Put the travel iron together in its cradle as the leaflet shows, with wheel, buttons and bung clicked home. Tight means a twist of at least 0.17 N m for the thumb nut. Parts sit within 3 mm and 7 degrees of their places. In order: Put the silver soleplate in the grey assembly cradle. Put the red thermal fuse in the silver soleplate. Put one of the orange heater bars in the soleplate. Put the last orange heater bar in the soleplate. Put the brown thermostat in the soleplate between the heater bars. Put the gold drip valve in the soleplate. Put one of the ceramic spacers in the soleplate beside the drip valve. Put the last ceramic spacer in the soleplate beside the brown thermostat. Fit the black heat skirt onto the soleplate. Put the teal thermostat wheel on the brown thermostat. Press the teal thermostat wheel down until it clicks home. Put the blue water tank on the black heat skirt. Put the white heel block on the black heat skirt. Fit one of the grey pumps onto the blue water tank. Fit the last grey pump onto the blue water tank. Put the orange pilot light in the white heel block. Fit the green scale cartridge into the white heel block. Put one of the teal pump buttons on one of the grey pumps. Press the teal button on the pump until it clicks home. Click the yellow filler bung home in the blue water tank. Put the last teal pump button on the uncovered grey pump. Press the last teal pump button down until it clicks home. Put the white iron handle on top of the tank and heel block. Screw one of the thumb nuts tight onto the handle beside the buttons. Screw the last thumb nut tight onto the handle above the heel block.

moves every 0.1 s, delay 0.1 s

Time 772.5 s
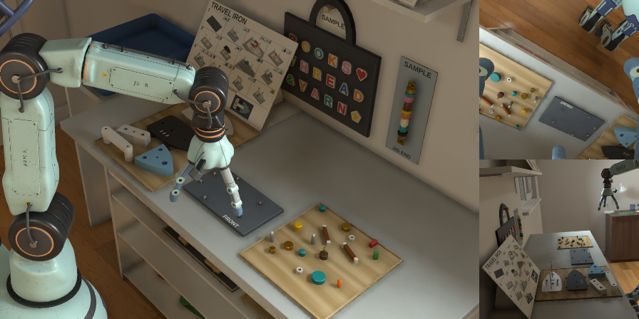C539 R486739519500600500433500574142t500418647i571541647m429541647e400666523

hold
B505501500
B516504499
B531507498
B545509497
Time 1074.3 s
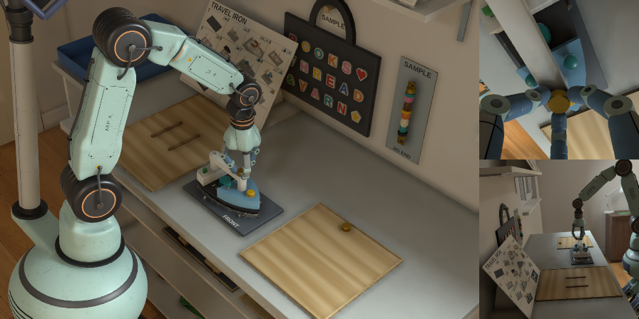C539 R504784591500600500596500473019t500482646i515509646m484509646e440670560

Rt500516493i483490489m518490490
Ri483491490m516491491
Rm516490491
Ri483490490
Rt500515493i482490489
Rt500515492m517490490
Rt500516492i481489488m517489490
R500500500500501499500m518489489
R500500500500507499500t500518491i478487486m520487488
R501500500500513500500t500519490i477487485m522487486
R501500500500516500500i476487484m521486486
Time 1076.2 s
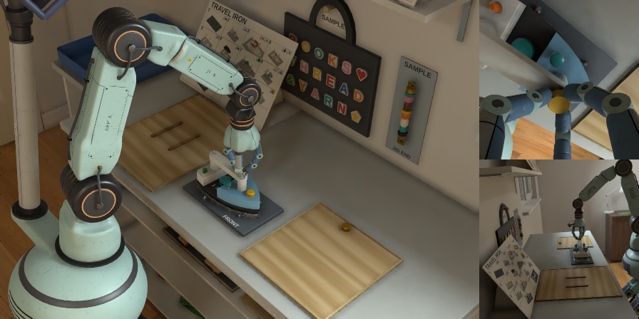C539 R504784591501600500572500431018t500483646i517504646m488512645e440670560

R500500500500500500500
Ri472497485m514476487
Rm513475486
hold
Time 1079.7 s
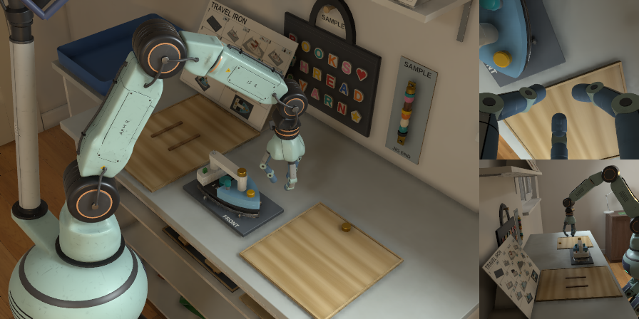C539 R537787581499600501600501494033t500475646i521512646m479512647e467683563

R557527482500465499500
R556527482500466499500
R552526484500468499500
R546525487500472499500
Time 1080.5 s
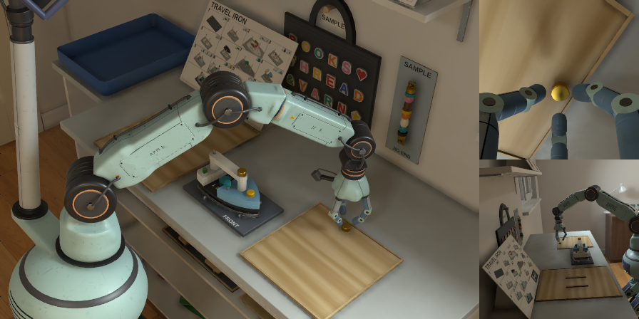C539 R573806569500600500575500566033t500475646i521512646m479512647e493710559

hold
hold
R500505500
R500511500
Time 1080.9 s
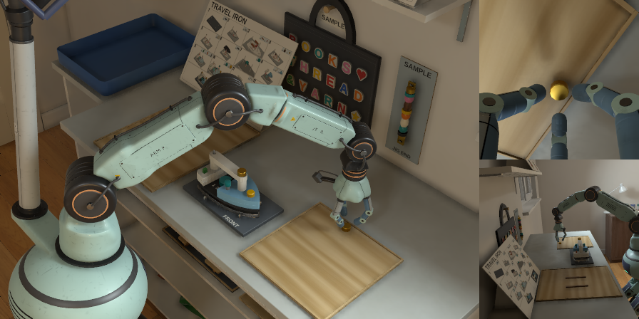C539 R573807569500600500575500566033t500475646i521512646m479512647e494710560

R500515500
R500513500
R500508500
hold
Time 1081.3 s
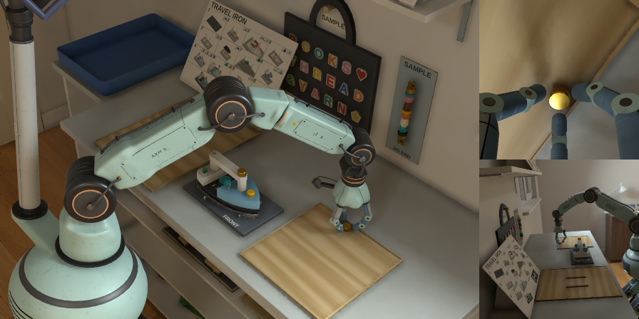C539 R573812569500600500575500566033t500475646i521512646m479512647e495712560

hold
hold
Rt500505500i496498500m505497500
hold
Rt500505500i496498500m505497500
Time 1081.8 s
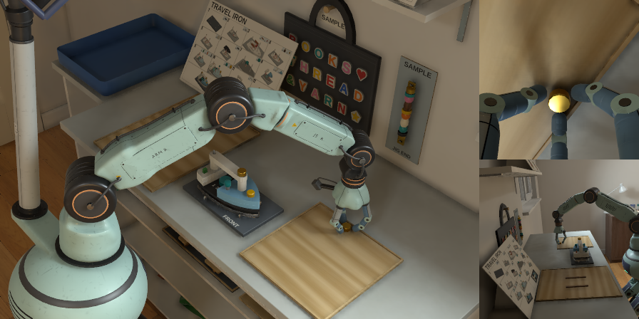C539 R573812569500600500575500566027t500479646i519511646m482511647e495712560

Rt500505500i496498500m504497499
Ri496498500
Rt500501500i498499500
Rt500504498i495497497m507496497
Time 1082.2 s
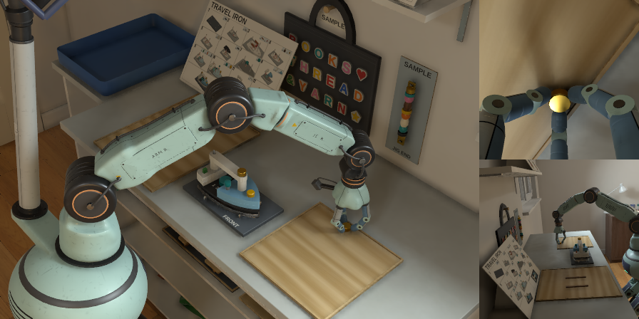C539 R573812569500600500575500566022t500481647i517510647m484509647e495712560

Rt500506496i492495495m510494495
Rt500506497
Rm509495496
Ri493496497
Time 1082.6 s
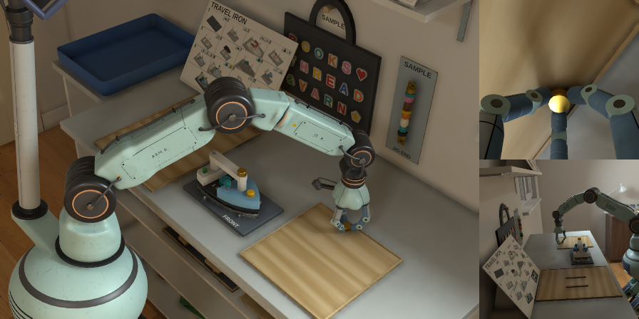C539 R573812569500600500575500566020t500482646i516509646m485509646e495712560

Rm508496496
hold
R497497501500498500500
R493491504500495500500
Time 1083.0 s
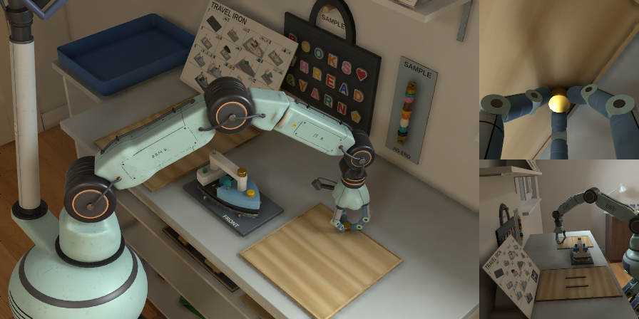C539 R573812569500600500575500567020t500482646i516509646m485509646e494712560

R483485509500488499500
R470479515500479499500
R460477519500471500500
R454476523500466500500
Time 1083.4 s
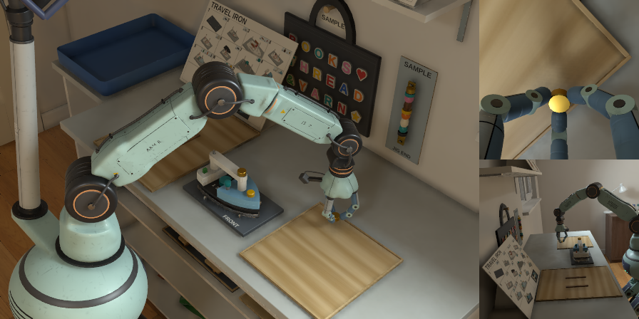C539 R561804575502600500552499585020t500482646i516509646m485509646e485699563

R452477523500465500500
R452478524500465500500
R451478525499465500500
R451478524499465500500
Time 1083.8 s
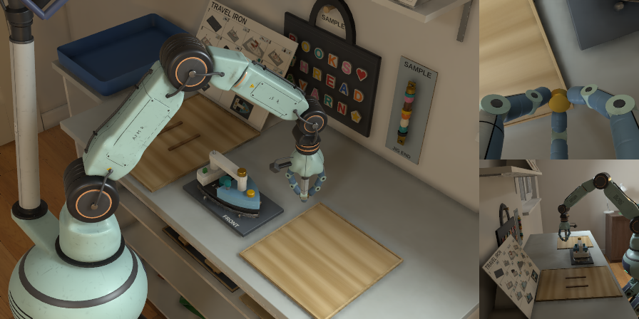C539 R540794586503600501502499600020t500482646i516509646m485509646e468685565

R452478524500465500500
R452477524500464501500
R452477524499464501500
R452478524499464500500
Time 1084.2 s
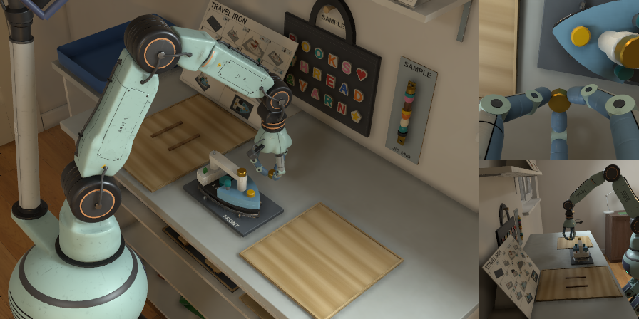C539 R519784596503600501450501587020t500482646i516509646m485509646e451675565

R452478524499465500500
R452478524500465500500
R454479524500466500500
R454481524499466500500
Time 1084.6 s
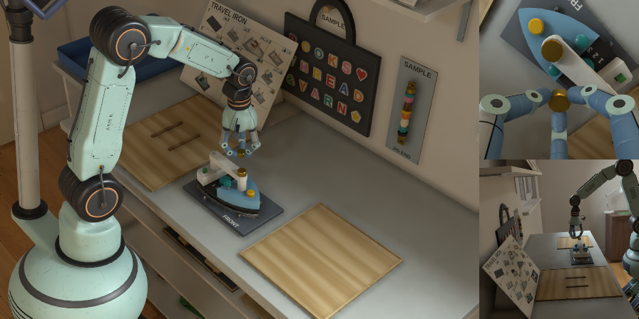C539 R498775607504600502413503550020t500482646i516509646m485509646e436669560

R461491520499471500500
R471505515500479501500
R483514509500487501500m507495497
R494516504
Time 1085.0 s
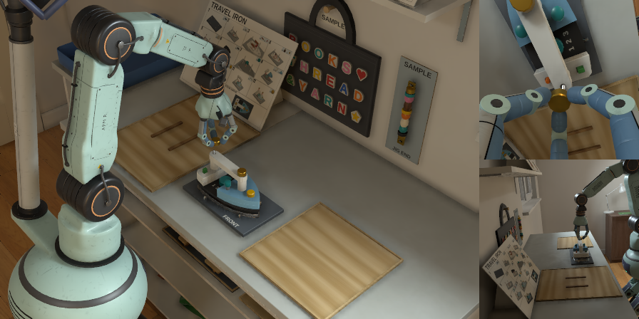C539 R485775614504600502402504518020t500482646i516509646m485509646e432668558

R498512501
R500505500
hold
hold
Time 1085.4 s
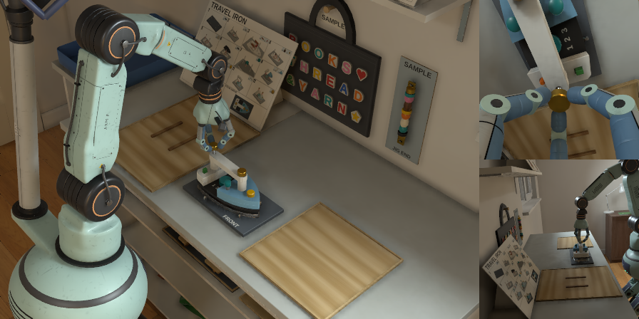C539 R485779614504600502402503517020t500482646i516509646m485508647e433669560

R500500500
R500501500
R500504501500500501500
R501505501
R501504500
R500504500
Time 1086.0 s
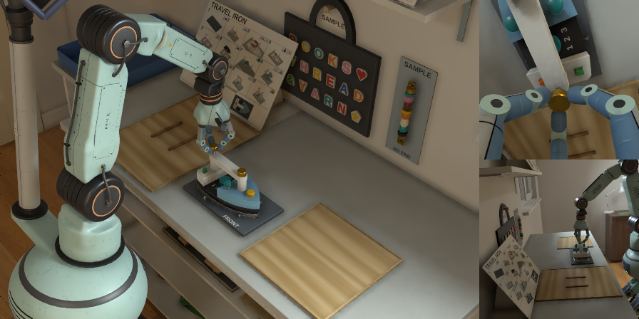C539 R485780614503600502402502517020t500482646i516509646m485508647e434669561

R499504500
R500504500
R500503500
R500502500
